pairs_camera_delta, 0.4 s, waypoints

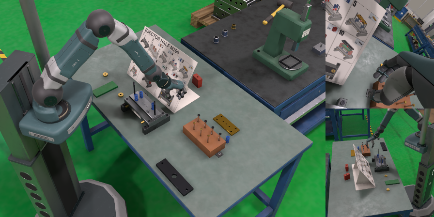R 57 -55 1756, -2 66 75, 94 -25 24, 28, tips 15 25 124, 24 68 126, 6 68 126. Base. Camera 1411, -1 -69 -72

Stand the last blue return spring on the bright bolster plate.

position x=+139 y=+63 z=-14 rotation rx=+0.8 ry=+5.6 rz=+10.2 grip=+1 thumb thumb_x=+0 thumb_y=+0 thumb_z=+0 index index_x=+0 index_y=-1 index_z=+0 middle middle_x=+0 middle_y=+0 middle_z=+0 | base forward=+0 left=+0 turn_left=+0.0
